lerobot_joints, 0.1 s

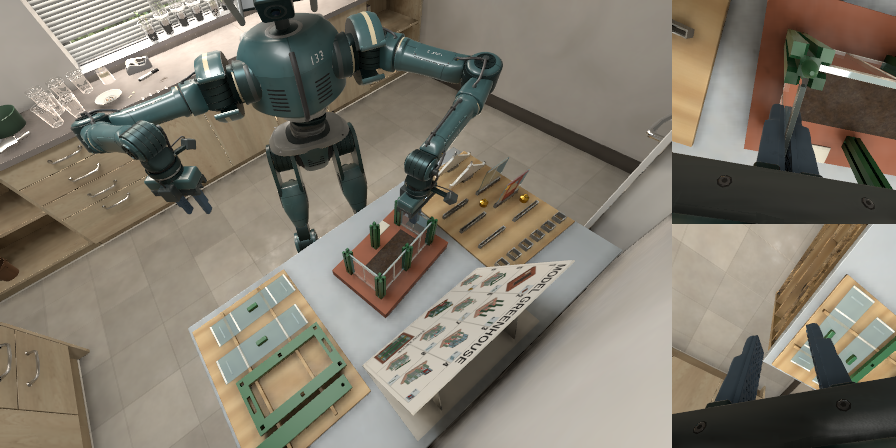R joints 101 74 -82 118 -79 104 -115, 369 -328 1093, 1 1 -100, 34 94 1, 40. L joints 84 48 -99 102 83 -78 -93, 453 213 904, 0 0 -100, 52 -85 0, 2. Torso joints 426. Base. Camera 930 -43 1641, -59 4 -81, 25 96 -13
{"right_j1.pos": 100.6, "right_j2.pos": 74.4, "right_j3.pos": -82.3, "right_j4.pos": 118.1, "right_j5.pos": -78.8, "right_j6.pos": 103.8, "right_j7.pos": -114.8, "right_grip.pos": 37, "left_j1.pos": 84.2, "left_j2.pos": 47.6, "left_j3.pos": -98.7, "left_j4.pos": 102.5, "left_j5.pos": 83.2, "left_j6.pos": -78.1, "left_j7.pos": -92.8, "left_grip.pos": 2, "t1.pos": 426.3, "forward.pos": 0.0, "left.pos": 0.0, "turn_left.pos": 0.0}

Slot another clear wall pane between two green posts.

{"right_j1.pos": 100.6, "right_j2.pos": 74.4, "right_j3.pos": -82.3, "right_j4.pos": 118.1, "right_j5.pos": -78.8, "right_j6.pos": 103.8, "right_j7.pos": -114.8, "right_grip.pos": 37, "left_j1.pos": 84.2, "left_j2.pos": 47.6, "left_j3.pos": -98.7, "left_j4.pos": 102.5, "left_j5.pos": 83.1, "left_j6.pos": -78.2, "left_j7.pos": -92.7, "left_grip.pos": 24, "t1.pos": 426.2, "forward.pos": -0.1, "left.pos": -0.2, "turn_left.pos": 0.0}
